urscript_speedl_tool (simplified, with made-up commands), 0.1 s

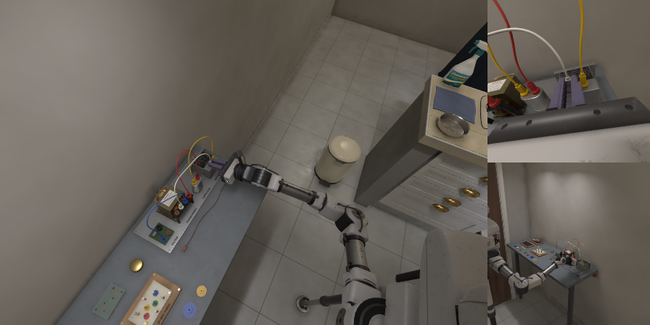R -66 855 544, -85 28 44, 46 0 89, 10. Base. Camera 960, 6 84 54, 100 -7 0

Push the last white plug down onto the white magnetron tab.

speedl(in_tool([0.009, -0.004, -0.004, 0.00, 0.00, 0.00]), a=5)
rq_move(208)
set_base([0.000, 0.000, 0.00])
